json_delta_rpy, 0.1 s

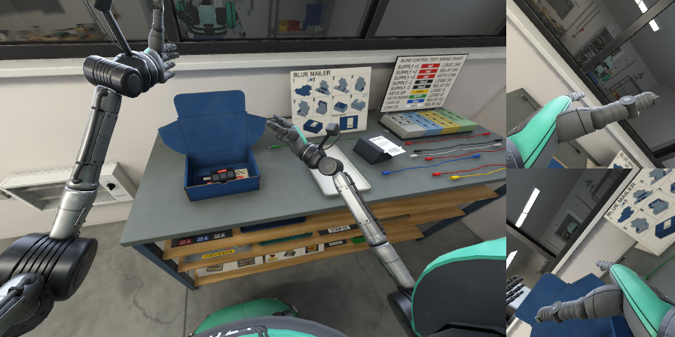R 565 -160 192, 44 90 -2, 90 -44 0, 96, tips 76 -10 107, 25 132 109, 4 135 116, -17 138 103, -33 108 100. L 660 35 389, 49 -87 -6, -86 -50 9, 96, tips 118 -10 59, 25 -132 108, 4 -139 114, -17 -145 98, -38 -124 84. Base. Head -12 41. Camera 116 -17 497, 68 -15 -72, -20 -98 2

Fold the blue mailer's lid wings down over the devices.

{"right": {"thumb": {"thumb_x": 3.9, "thumb_y": 1.2, "thumb_z": -3.0}, "middle": {"middle_x": 0.0, "middle_y": 1.0, "middle_z": -0.3}, "ring": {"ring_x": -0.2, "ring_y": 2.1, "ring_z": -1.6}, "little": {"little_x": -0.6, "little_y": 1.1, "little_z": -0.8}}, "left": {"position": {"x": 0.4, "y": -1.1, "z": -0.2}, "thumb": {"thumb_x": 1.0, "thumb_y": -2.3, "thumb_z": -4.7}}}
